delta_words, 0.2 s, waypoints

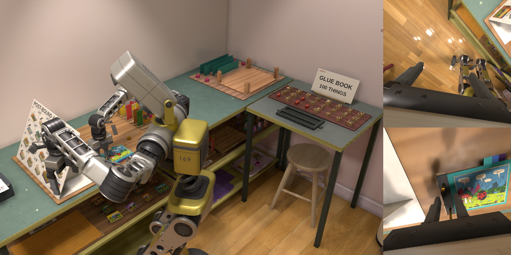R -447 1136 1519, 0 100 0, 72 0 70, 30. L -439 856 1018, 0 100 0, 26 0 96, 110. Base. Camera 1185, -1 54 84, 100 1 0

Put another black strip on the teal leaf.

R up 23 tipaway 0 L right 0 B500500500
